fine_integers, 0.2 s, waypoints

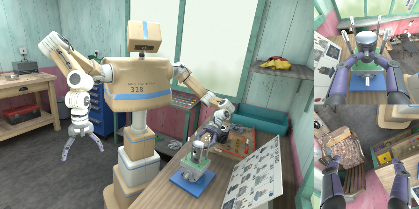R 372 -416 1042, 0 0 -100, 0 100 0, 126, tips 0 -74 146, 0 74 147. L 511 112 1020, 33 -85 -41, -93 -36 1, 12, tips 0 15 147, 0 -14 147. Base. Camera 1056 -476 1519, -81 47 -36, 48 87 6
37179,-41573,104164,-11,-31396,-18,12610,0,-7441,14611,0,7366,14673,51111,11199,102043,18299,-12444,11828,1226,0,1513,14664,0,-1373,14725,0,0,0

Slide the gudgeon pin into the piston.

37181,-41591,104150,-12,-31393,-2,12610,0,-7436,14613,0,7360,14675,51106,11186,102030,18297,-12444,11827,1991,0,1824,14649,0,-1873,14725,-1,-1,1
